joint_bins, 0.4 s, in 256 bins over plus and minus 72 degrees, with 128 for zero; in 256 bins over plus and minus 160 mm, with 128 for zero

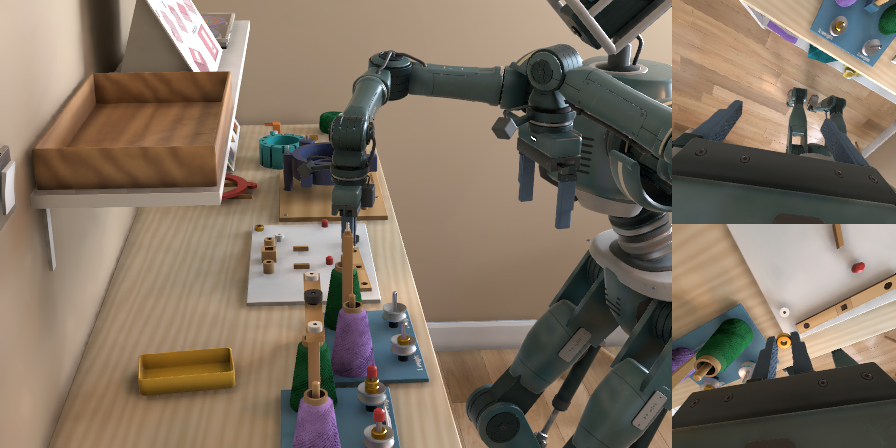R joints 96 24 -100 87 -85 83 -93, 498 -86 117, 1 0 -100, -43 -90 0, 20. L joints 127 71 -92 125 -61 109 -121, 307 286 301, 0 0 -100, 0 -100 0, 110. Torso joints 338. Base. Camera 992 1568 830, -25 -90 -36, -96 27 0

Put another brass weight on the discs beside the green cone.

129 105 132 121 130 131 128 29 128 128 128 128 128 128 128 255 128 128 128 128
